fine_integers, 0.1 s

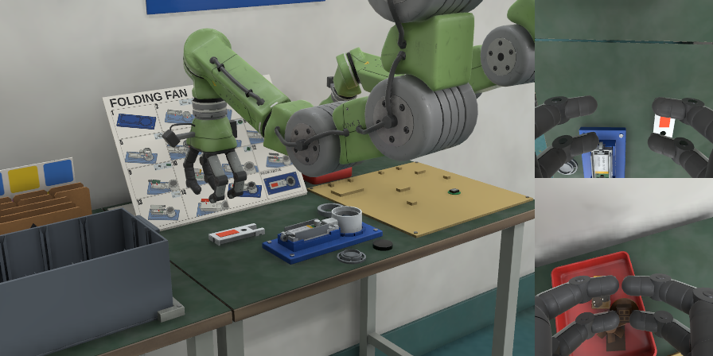R 743 -413 872, 54 -29 -79, -47 -88 0, 2, tips 18 -11 129, 18 7 128, -18 12 131, -18 -12 131. L 539 147 909, 0 0 -100, 98 -21 0, 45, tips 19 31 131, 18 -30 131, -18 -30 130, -18 30 131. Base. Camera -369 913 1327, 68 -67 -31, -71 -70 -3
74252,-41291,87159,27501,-6904,9390,180,1843,-1124,12919,1842,656,12776,-1842,1223,13078,-1842,-1232,13078,53882,14741,90937,-24480,-19688,-36,4484,1850,3071,13080,1842,-3013,13067,-1842,-3014,13025,-1842,3013,13068,0,0,0

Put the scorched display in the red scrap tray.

74290,-41232,87204,27497,-6899,9459,197,1843,-1129,12912,1842,621,12783,-1842,623,12776,-1842,-631,12776,53824,14750,90959,-24481,-19690,-26,4500,1852,3030,13122,1842,-3035,13015,-1842,-3043,13035,-1842,3036,13016,-5,0,2
